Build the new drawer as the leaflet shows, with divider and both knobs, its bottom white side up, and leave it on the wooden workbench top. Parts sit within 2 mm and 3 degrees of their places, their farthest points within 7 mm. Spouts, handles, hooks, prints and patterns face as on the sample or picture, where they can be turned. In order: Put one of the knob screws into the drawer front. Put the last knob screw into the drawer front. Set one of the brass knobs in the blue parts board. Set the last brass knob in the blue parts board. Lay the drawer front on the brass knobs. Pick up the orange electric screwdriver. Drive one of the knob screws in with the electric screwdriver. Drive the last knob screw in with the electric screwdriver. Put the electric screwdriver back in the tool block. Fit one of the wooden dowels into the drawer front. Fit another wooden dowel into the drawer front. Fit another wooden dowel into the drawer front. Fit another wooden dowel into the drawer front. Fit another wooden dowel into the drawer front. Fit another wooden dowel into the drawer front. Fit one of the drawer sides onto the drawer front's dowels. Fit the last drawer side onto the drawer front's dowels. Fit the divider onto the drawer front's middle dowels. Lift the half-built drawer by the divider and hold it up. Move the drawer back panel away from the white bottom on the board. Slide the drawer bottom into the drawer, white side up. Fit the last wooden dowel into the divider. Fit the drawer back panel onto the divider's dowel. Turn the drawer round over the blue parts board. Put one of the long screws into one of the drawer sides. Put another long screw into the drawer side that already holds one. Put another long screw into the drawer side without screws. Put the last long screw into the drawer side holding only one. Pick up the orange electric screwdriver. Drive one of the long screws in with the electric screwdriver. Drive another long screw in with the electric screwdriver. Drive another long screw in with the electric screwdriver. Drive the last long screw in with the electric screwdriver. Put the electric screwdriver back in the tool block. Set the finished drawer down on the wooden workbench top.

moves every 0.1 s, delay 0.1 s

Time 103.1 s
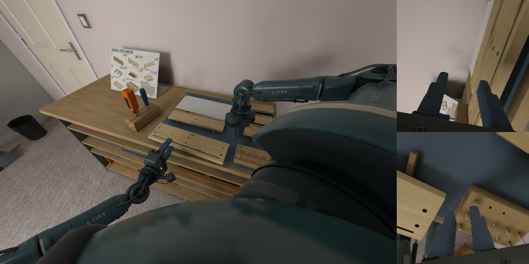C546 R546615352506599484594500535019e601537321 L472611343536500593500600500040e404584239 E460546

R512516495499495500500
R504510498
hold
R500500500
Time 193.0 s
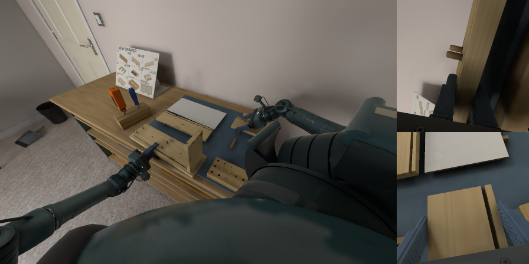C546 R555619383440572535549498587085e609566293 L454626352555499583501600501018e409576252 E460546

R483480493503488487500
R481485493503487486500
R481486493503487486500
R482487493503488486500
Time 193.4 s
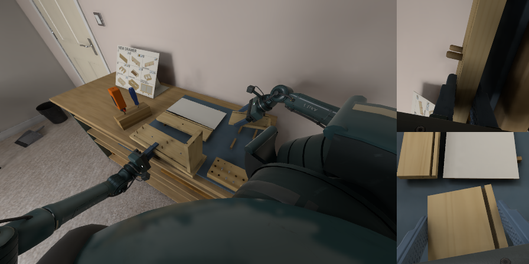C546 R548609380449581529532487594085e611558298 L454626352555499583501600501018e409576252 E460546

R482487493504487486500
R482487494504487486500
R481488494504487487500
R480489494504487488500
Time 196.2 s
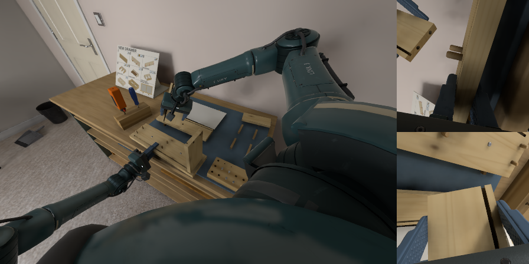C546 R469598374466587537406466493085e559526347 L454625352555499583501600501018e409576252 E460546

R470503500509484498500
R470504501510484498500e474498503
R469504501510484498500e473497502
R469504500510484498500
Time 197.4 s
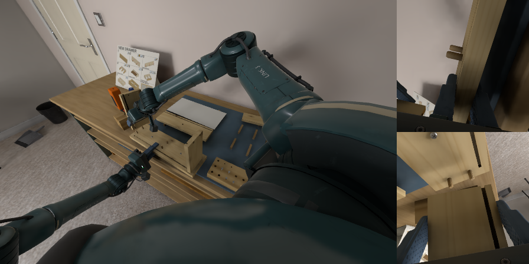C546 R429604374446574540437496422085e525528348 L454626352555499583501600501018e409576252 E460546

R490514500504494500500
R497516500
R499510500
R500503501
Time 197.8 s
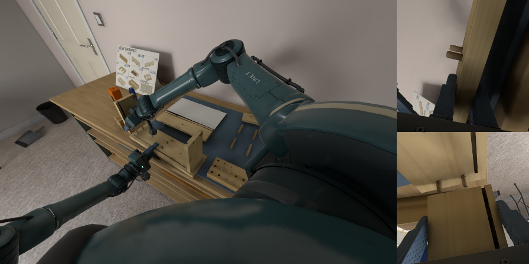C546 R424609374442572539445502416085e521532347 L454626352555499583501600501018e409576252 E460546

hold
hold
R501500501502499499500
R501501502503498498500
R500503501
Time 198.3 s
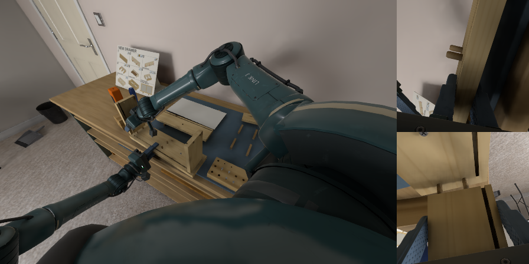C546 R424610374443572540445503416085e521533347 L454626352555499583501600501018e409576252 E460546

R500505501
R500507500
R500508500
R501510500
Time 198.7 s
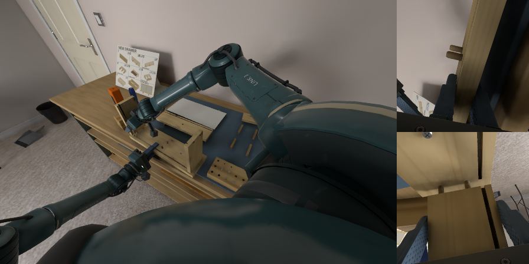C546 R424612375443571540446505416085e520534347 L454626352555499583501600501018e409576252 E460546

R501512501500500499500
R501515501
R501517501
R502519501
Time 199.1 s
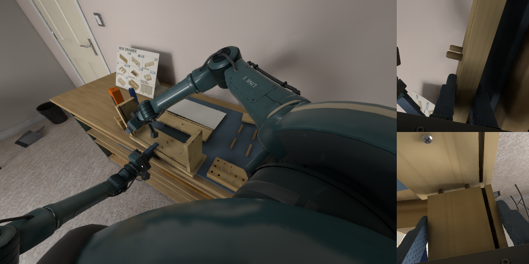C546 R424613375442571541447505416085e519536348 L453626352555499583502600500018e409576252 E460546

R502520500
R502519500
hold
hold
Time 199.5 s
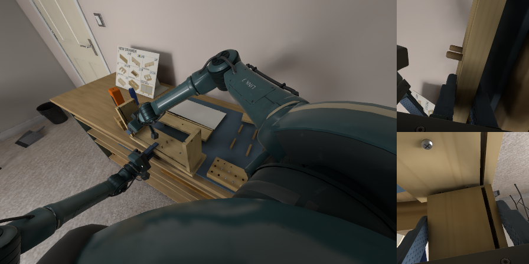C546 R423615375442570541447505415085e519537348 L453625352555498583503600500018e409576252 E460546

hold
R503519500499501499500
R503521500500500500500
R503522501500500501500
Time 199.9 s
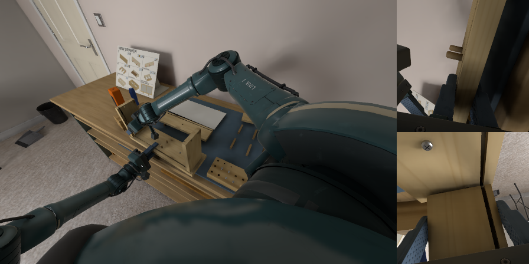C546 R423615375441570541447505415085e519538348 L453625352555498583503600500018e409576253 E460546

R503523501499500501500
hold
hold
hold
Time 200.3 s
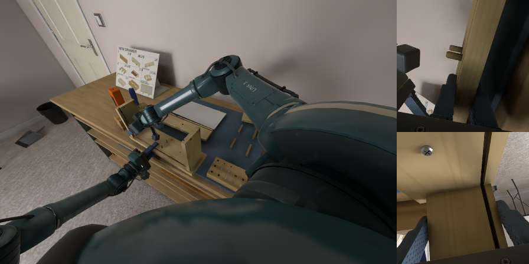C546 R423616376438567541448504415085e521541348 L453625353555499583504600499018e409576253 E460546

R504522500499501499500
R504523500500500500500
R504524500500500501500
R504525501500500501500
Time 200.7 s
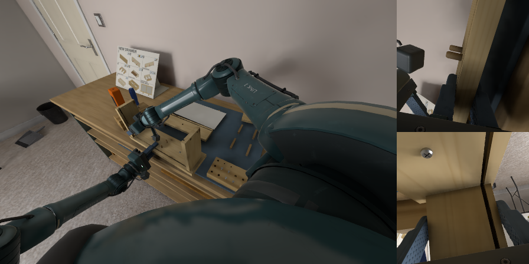C546 R423616375436565542448504415085e522542348 L453625353555498583504600499018e409576253 E460546

hold
hold
hold
R504517500499500499500 L501504499501500504522
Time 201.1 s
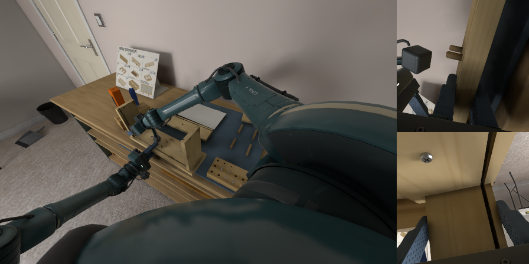C546 R423616376434562542448504414085e524545349 L453625353555498583505600499018e409576253 E460546

R504510500500500501500
R503503500501500502500
R503498500501499502515e506500501 L498500501
R502498500500499501500 L496500496
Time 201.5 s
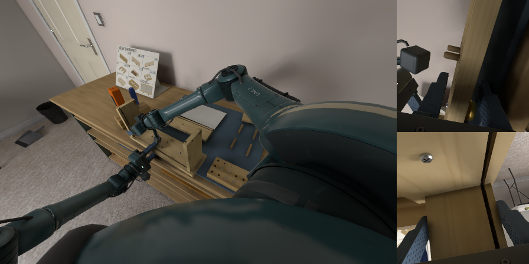C546 R424616375432559543448503415085e527547348 L454626351555499583502600500040e409576251 E460546

R500497500 L492500488
L488499482
R500499499 L485499479
R504495497 L485497478
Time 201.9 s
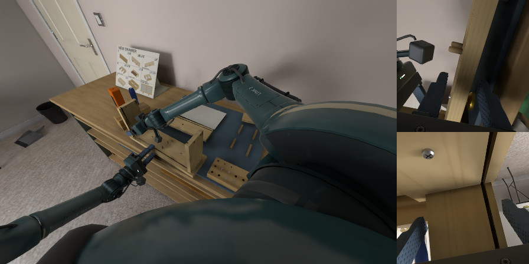C546 R424615375432559543449503414100e528546348 L450626346555499584501600500040e404575248 E460546

R510488494 L487493479
R517478490 L492482486
R520471486 L496473493
R511470477 L499474497
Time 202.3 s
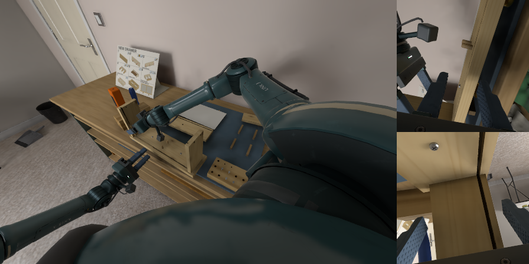C546 R430608371432559543449503414100e533542349 L445621338555499584501600500040e395571241 E460546

R499472468 L500481499
R487476462 L500490500
R480480461e475488497
R478482462
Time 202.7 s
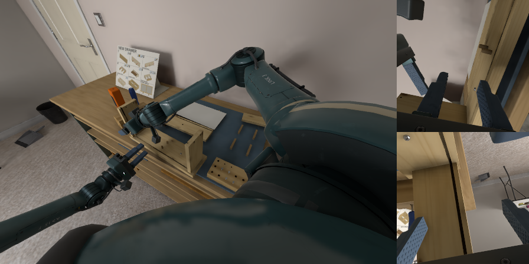C546 R428596357432559543449502414100e535536350 L445614338555500584501600500040e391566238 E460546

R480484465
R485488474
R490492482
R494496491
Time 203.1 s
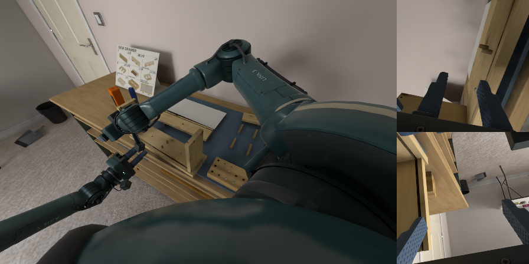C546 R420589344432559543449503414100e524531348 L445613338555499584501600500040e391566238 E460546

hold
hold
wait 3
R501501499
hold
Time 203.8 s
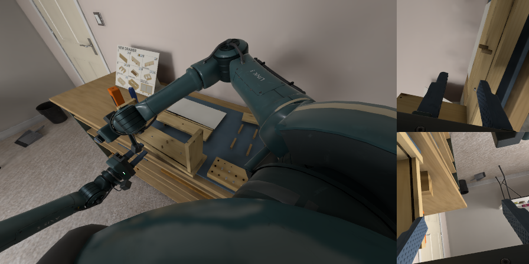C546 R419589343431559543449502414100e522531347 L445613338555499584501600500040e391566238 E460546

hold
hold
B503501500
B510504500
B521508500
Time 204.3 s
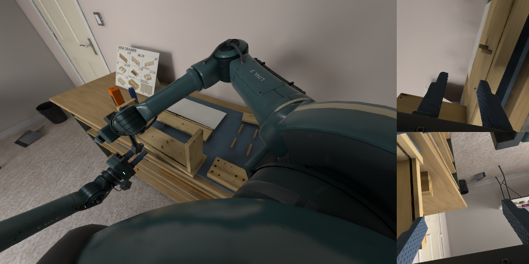C546 R419589342431559543449502414100e521531348 L444613338555499584501600500040e391566238 E460546

R498501501500500499500 B533512500
B543516500
L499501501 B550518500
B555520500
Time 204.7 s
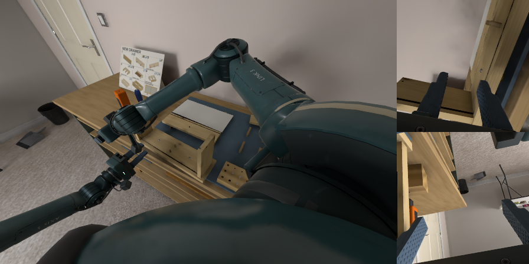C546 R419589342432559543449503414100e521531347 L444613338555499584501600500040e391566238 E460546

B559522500
B561523500
B561522500
B558521500
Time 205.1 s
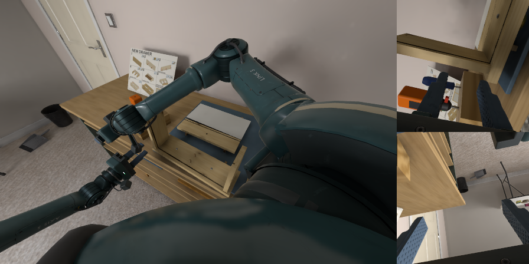C546 R419589342432559543449503414100e521531347 L445613338555499584501600500040e391566238 E460546

B553519500
B546517500
B537514500
B528510500
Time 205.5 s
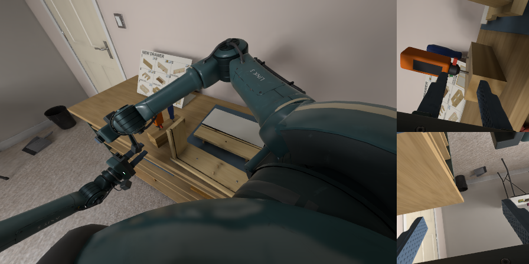C546 R419589342432560543449503414100e522531347 L445613338555499584501600500040e391566238 E460546

B517506500
hold
hold
R502499499500500500478 L500499498500500500505 B500500500
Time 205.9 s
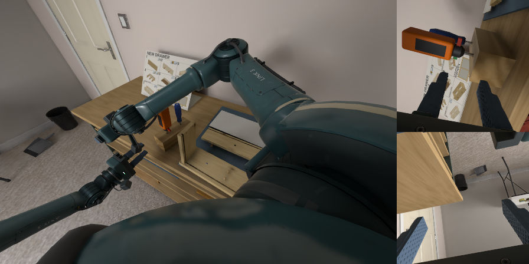C546 R419589342432560543449503414100e522531347 L445613338555499584501600500040e391566238 E460546

R507500501497502500500 L494497493499498498500
R514500503494504501500 L487495486499495495500
R525498503490506502500 L479491475498491492500
R534497503487507502500 L473488467497489490500
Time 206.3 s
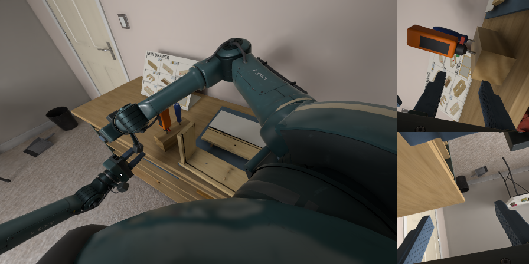C546 R422589343433561542446499416078e525531348 L442612335552498585505600499045e389566234 E460546

R538497505485509502500 L468487462497488488500
R539498505484509501500 L467486460497487487500
R540498505483509501500 L467486459496487487500
R540497505483510502500 L467486459496487487500e491489450
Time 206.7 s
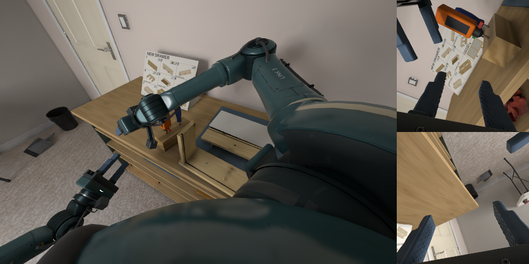C546 R438588344436567536437480425078e542531350 L429607319535496594522597496045e381566213 E460546

R540497505484510502500 L467486460497487488500e495487453
R540497505484510502500 L466486460497486488500e498485452
R540497504484509502500 L467486459497486487500e501483453
R540498504484509501500 L467487459497487487500
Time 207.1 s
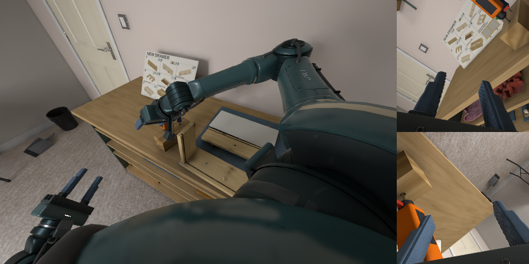C546 R456587347438573528428460443078e562532346 L414601302514497599541591497045e378560191 E460546

R541498506484510500500 L467487459497487487500
R540498506484511500500 L467488459497486487500
R541498505485511500500 L467488459496486487500
R541498505485511499500 L467488459496487488500
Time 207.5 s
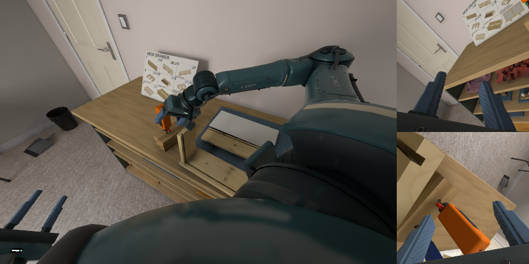C546 R474586349440578519422448466078e581534338 L399595284493502600558581503045e381551170 E460546

R542499506485511499500 L468488460497487488500
R542499506486511498500 L470489463497488489500
R542499506486511497500 L477492471498491491500
R543500506486511497500 L484494480499493494500
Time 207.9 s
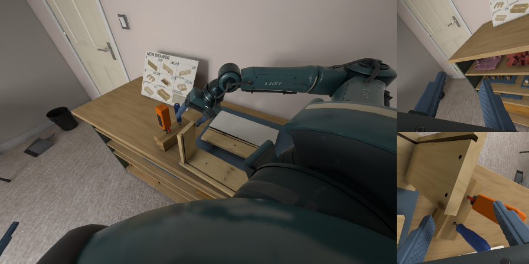C546 R492585351443582511418444492078e596537326 L385590267475511596571570511045e390541152 E460546

R543501506486511496500e519512474 L492497490499497497500
R544500506486512495500e515511478
R544500506487512494500
R544501506487512494500
